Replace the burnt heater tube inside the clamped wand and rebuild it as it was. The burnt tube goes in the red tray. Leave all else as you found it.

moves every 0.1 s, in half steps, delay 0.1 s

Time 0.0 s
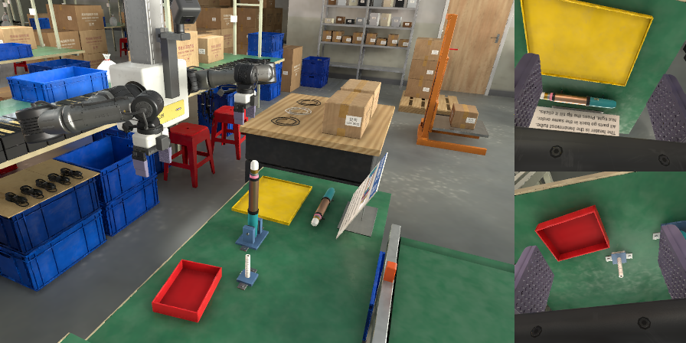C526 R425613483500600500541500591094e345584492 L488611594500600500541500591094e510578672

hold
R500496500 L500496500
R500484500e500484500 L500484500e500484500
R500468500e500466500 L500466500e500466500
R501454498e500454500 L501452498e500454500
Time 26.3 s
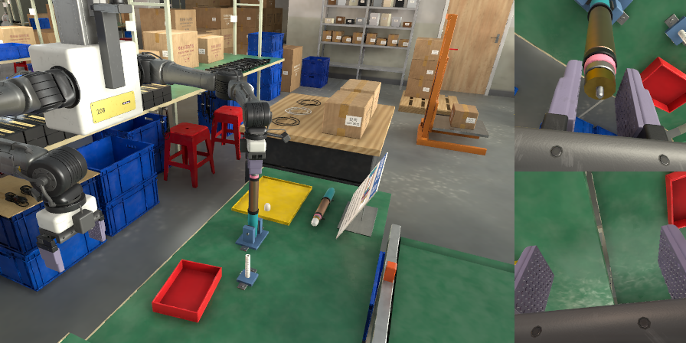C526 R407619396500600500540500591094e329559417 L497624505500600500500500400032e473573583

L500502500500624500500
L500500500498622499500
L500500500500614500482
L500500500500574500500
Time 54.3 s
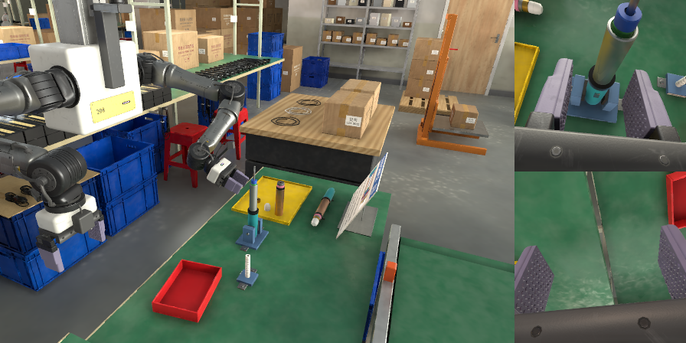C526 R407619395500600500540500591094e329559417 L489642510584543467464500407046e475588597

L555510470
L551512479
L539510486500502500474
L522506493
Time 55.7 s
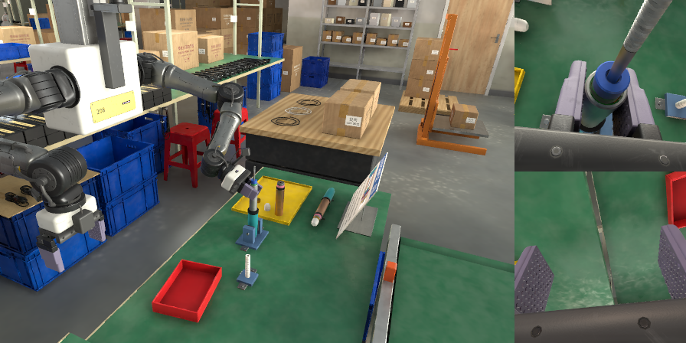C526 R407619395500600500540500591094e329559417 L501644504584543466462500407026e473589592

L500428500
L501400498e515434510
L501378498
L503372499
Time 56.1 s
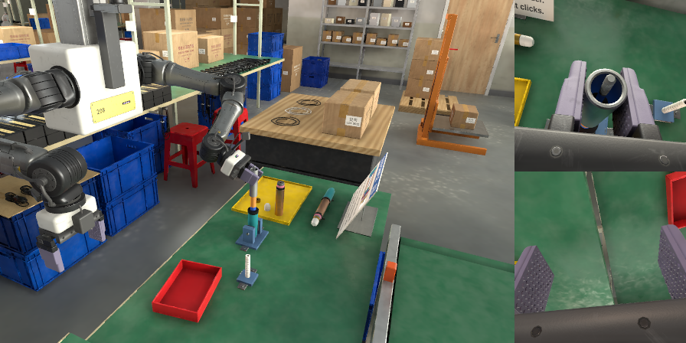C526 R407619396500600500540500591094e329559417 L501627504584543466462500407026e476580594

L500376500
L500388500
L500416500
L500446500
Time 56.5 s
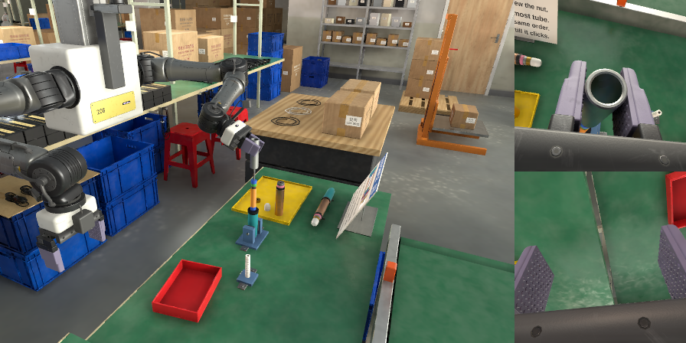C526 R407619396500600500540500591094e329559417 L501601504584543466463500407026e477563598

L498474499
hold
hold
hold
L502500518498498499500
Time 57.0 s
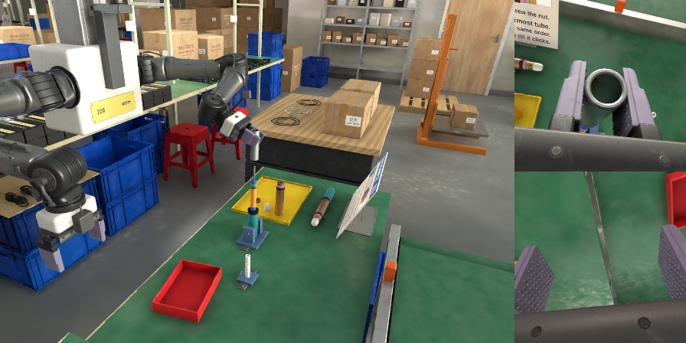C526 R407619395500600500540500591094e329559417 L501598504584543466463500407026e477561598

L501500540498496499500
L505504574500494500500e509492560
L503510597502492501500
L504532600500492500500
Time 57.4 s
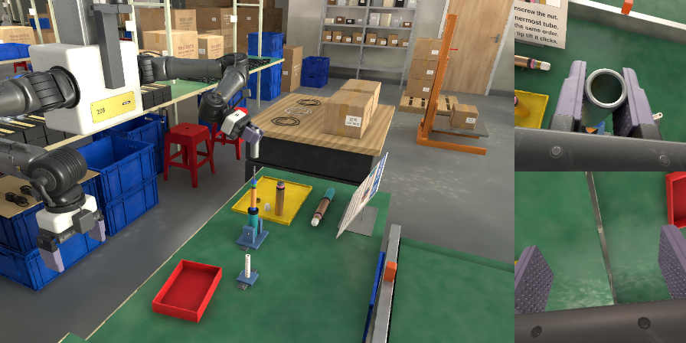C526 R407619395500600500540500591094e329559417 L501598512585542468465500406026e479560605

L504560588500492500500
L501590572500492500500
L502610560500490500500
L501622554500490500500
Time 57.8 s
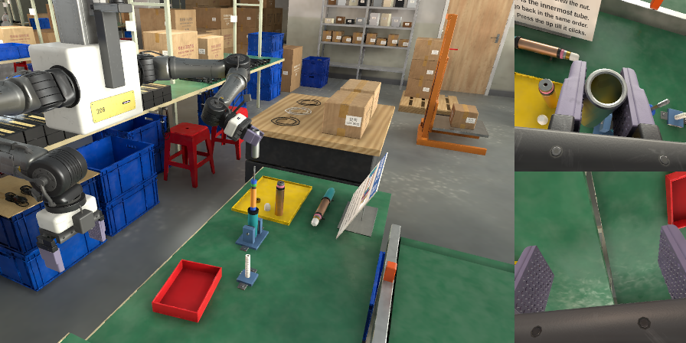C526 R407619396500600500540500591094e329559417 L502609530586542473470500405026e480566619

L501622554502492501500e494566520
L501622554502492501500e492562519
L501620554500492500500e489564516
L501618554500492500500e486566517
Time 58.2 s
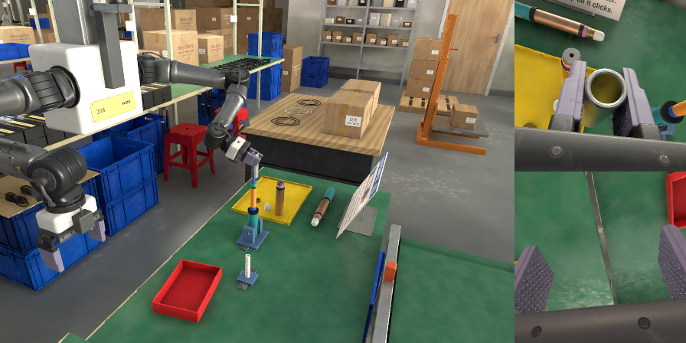C526 R407619396500600500540500591094e329559417 L503635542588542479476500403026e478580624

L501614552500492500500e484564513
L500604539500494500500e483558503
L500592524500496500500
L500578510
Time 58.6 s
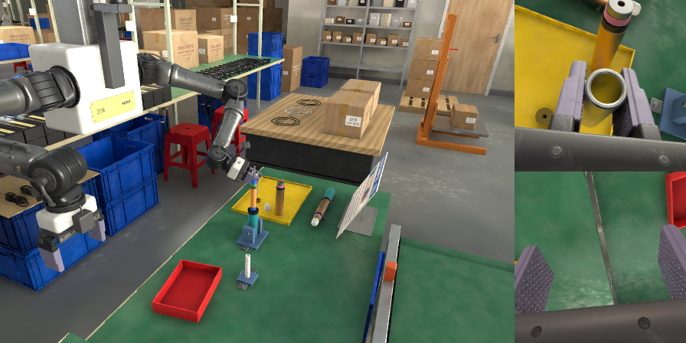C526 R407619396500600500540500591094e329559417 L503658552589542483482500402026e475594626

L499562504
L499542502
L500526500
hold
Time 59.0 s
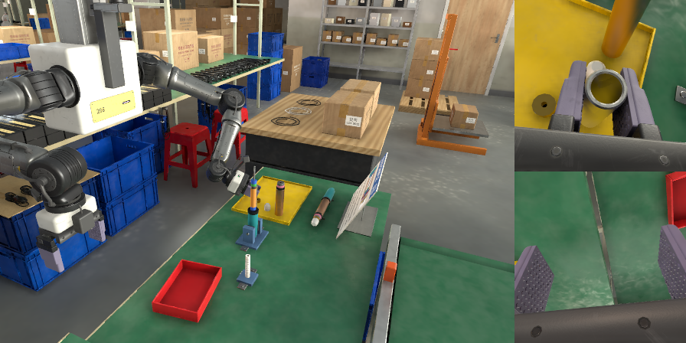C526 R407619395500600500540500591094e329559417 L503672554589542484482500402026e472602624

hold
hold
hold
L500502500500500500517
hold
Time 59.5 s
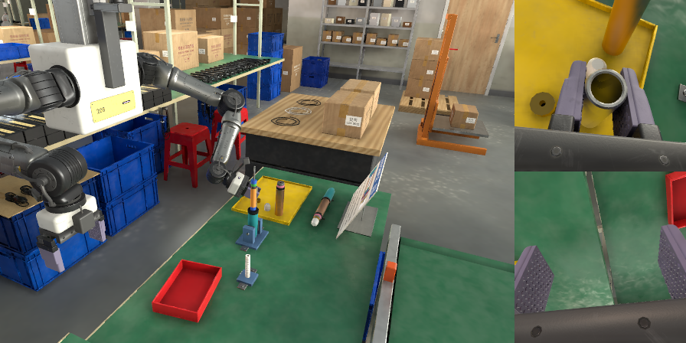C526 R407619396500600500540500591094e329559417 L503673554589542484482500402026e472603624

hold
hold
hold
hold
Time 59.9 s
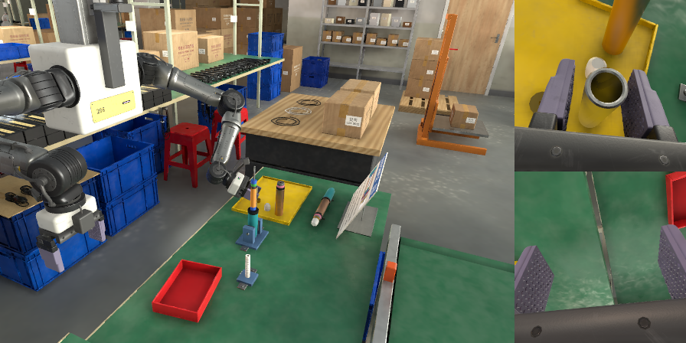C526 R407619395500600500540500591094e329559417 L503673554589542484482500402043e472603624

L493494503
L483482503
L467462506
L450442509e509474518
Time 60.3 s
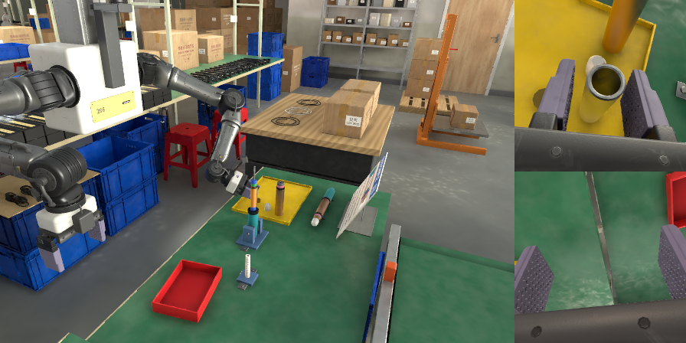C526 R407619395500600500540500591094e329559417 L500671554589542484482500402043e472602625

L448438498500502500496e510472507
L457446478500504500500
L469454442500506500500
L479460410500510500500
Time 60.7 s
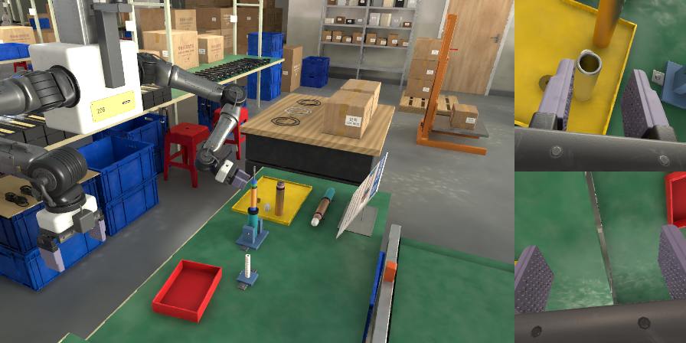C526 R407619396500600500540500591094e329559417 L491659552589542482480500402041e474597626

L485460388500514500500
L487460382500516500500e503482412
L487462382500516500500
L489462386500514500500
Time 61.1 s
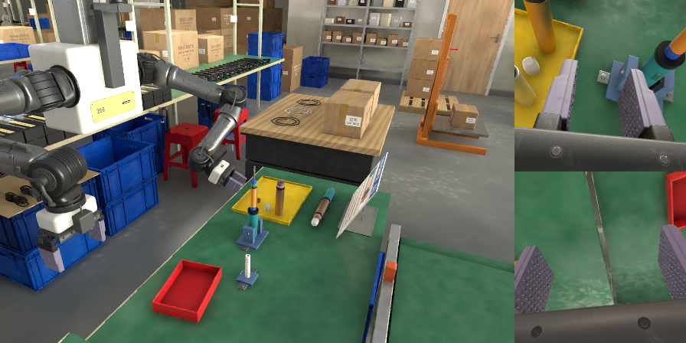C526 R407619395500600500540500591094e329559417 L487651529587542474471500404039e475595611

L501472401500512500500
L523484421500510500500
L544498443
L558508462
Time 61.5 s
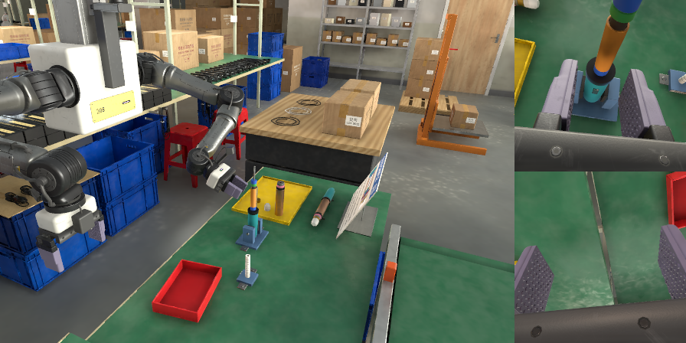C526 R407619395500600500540500591094e329559417 L490646509584542467463500407039e473592596

L558514477
L547512484
L533508491500500500476
hold
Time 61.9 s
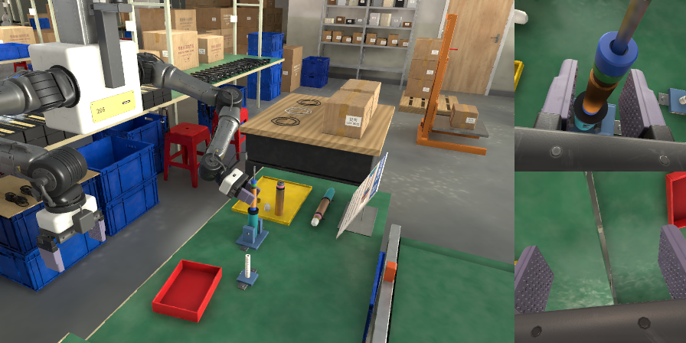C526 R407619396500600500540500591094e329559417 L500648504584542467463500407039e472593592

hold
hold
hold
hold
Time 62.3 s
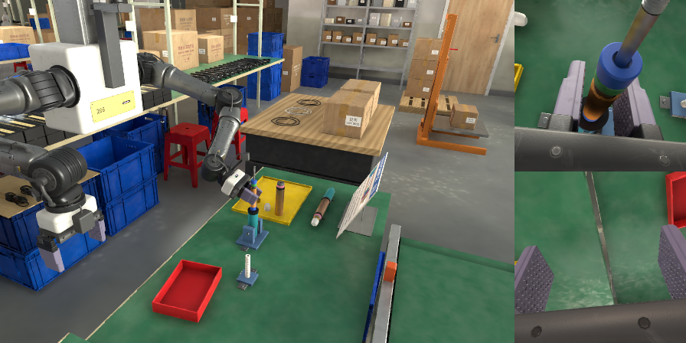C526 R407619396500600500540500591094e329559417 L501648504584542467463500407019e472593592

hold
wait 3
L500490500
L500480500e506482502
L501472498e508476503
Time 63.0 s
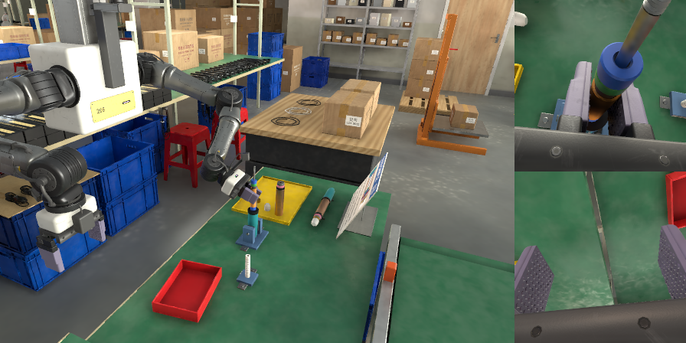C526 R407619395500600500540500591094e329559417 L501648504584542467463500407018e472593592

L500470500
L500452500
L500434500
L501418498
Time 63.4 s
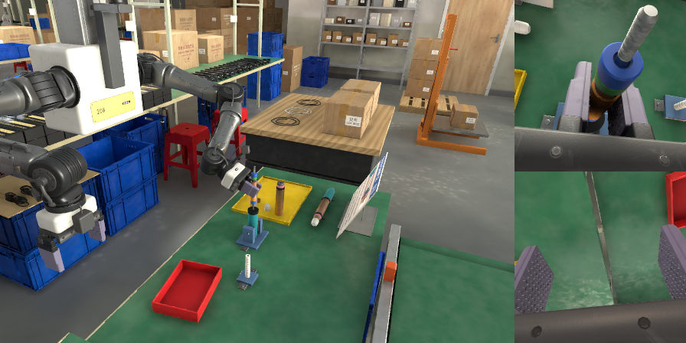C526 R407619395500600500540500591094e329559417 L501641504584542467463500407018e474588593

L501414498
L500410500
L500410500e509442508
L500414500e506444509
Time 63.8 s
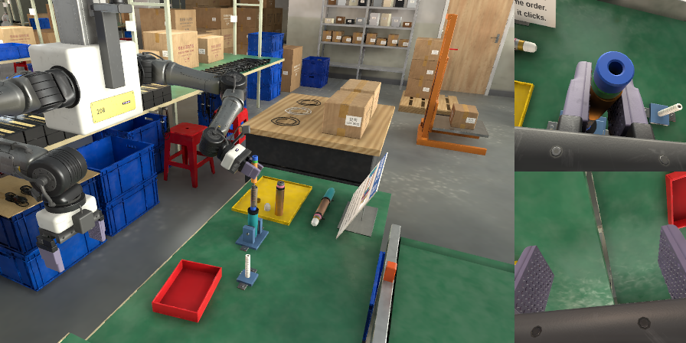C526 R407619396500600500540500591094e329559417 L501620504584542467463500407018e477574596

Re500498500 L502424501e504452508
L500442500e504462505
L500468500
L500482500
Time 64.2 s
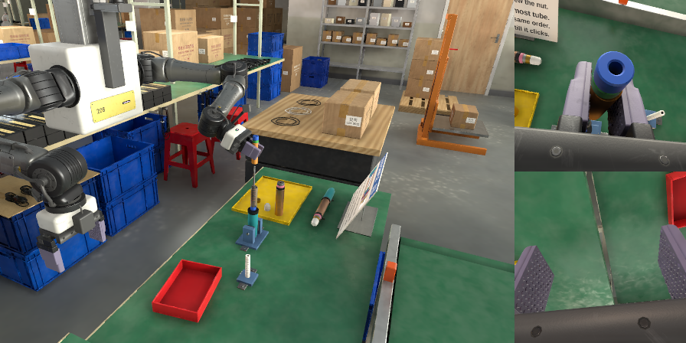C526 R407619395500600500540500591094e329559417 L501607504584542467463500407018e477567597

hold
hold
hold
L506500509500502500500
L515500520
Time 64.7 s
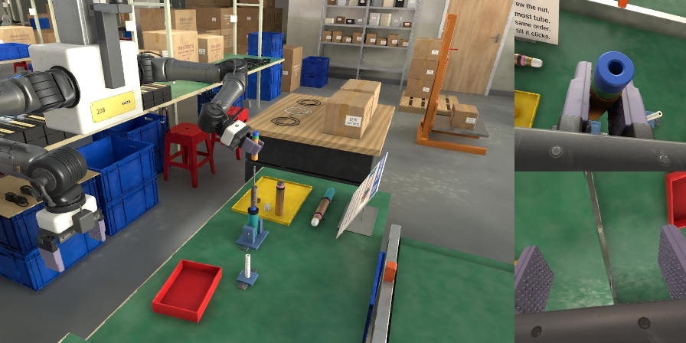C526 R407619396500600500540500591094e329559417 L501605504584542467463500407018e478566598

L529500539500504500500
L541500557500508500500
L550500569500508500500
L554500574500508500500
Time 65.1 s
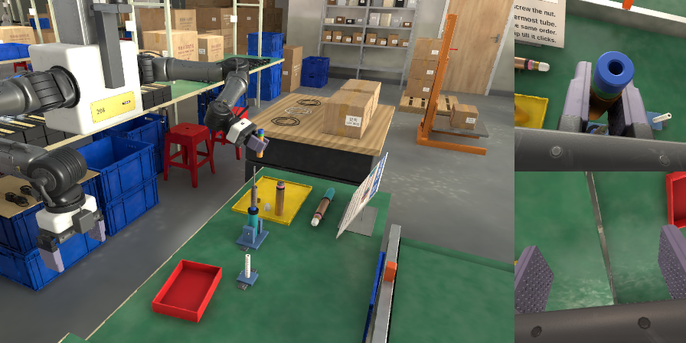C526 R407619395500600500540500591094e329559417 L508605513583542463459500409018e479565611

L554500574500508500500
L552500573500508500500
L554500574500508500500
L554500574500508500500
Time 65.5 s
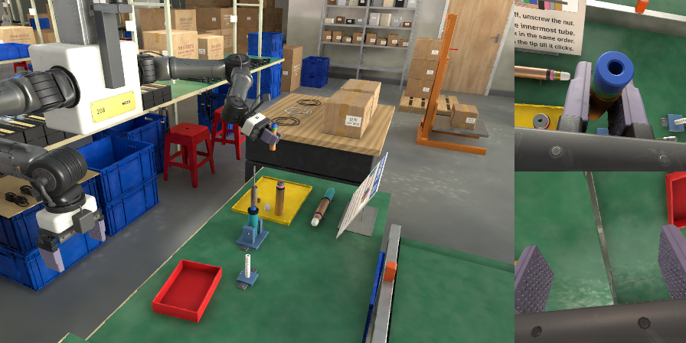C526 R407619396500600500540500591094e329559417 L518605527581542459455500411018e479565624

L550500571500508500500e488494570
L546500564500508500500e487488561
L533500547
L521500529500504500500
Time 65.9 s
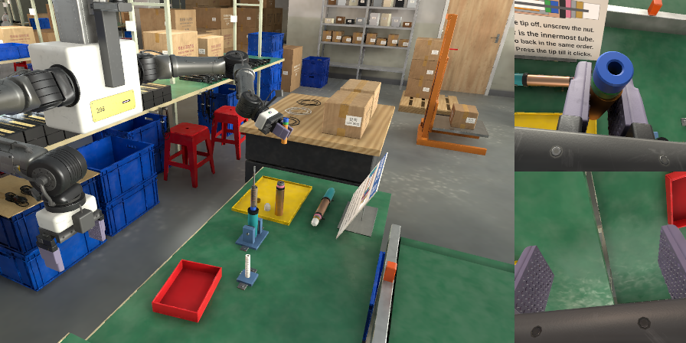C526 R407619395500600500540500591094e329559417 L529605543578542454449500414018e477563641

L510498514
hold
L500500500
R500500500
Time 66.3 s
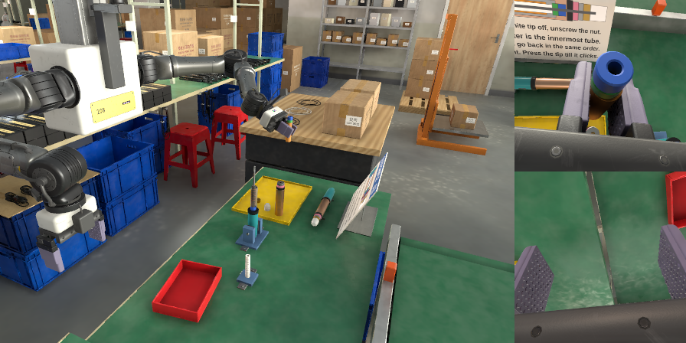C526 R407619396500600500540500591094e329559417 L531605545578542453448500414018e476563643

hold
R500506500 L500506500
R500520500e500520500 L500520500e500522500
R500536500e500536500 L500534500e500538500
R499548502e500546500 L500548500e500548500
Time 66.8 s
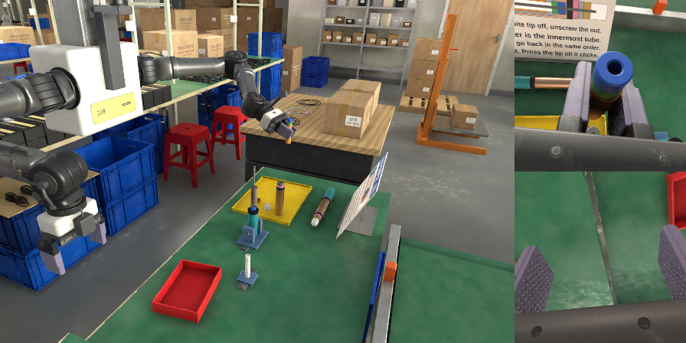C526 R407622395500600500540500591094e329560417 L531608545577542453448500414018e476565643

R500554500e500546500 L500554500e501550498
R500550500e500546500 L500552500e501548498
R500542500e500544500 L500544500e500544500
R500542500e500544500 L500542500e500544500
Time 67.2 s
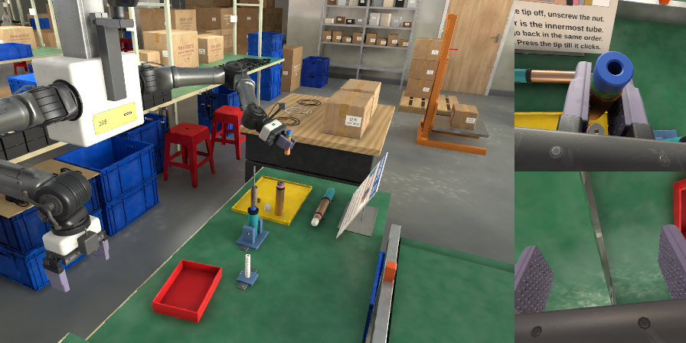C526 R407633396500600500540500591094e330570417 L531619545578542453448500414018e476575643

R500544500e500544500 L500544500e500544500
R500544500e500544500 L500542500e500542500
R500542500e500544500 L500542500e500542500
R500544500e500544500 L500544500e500544500
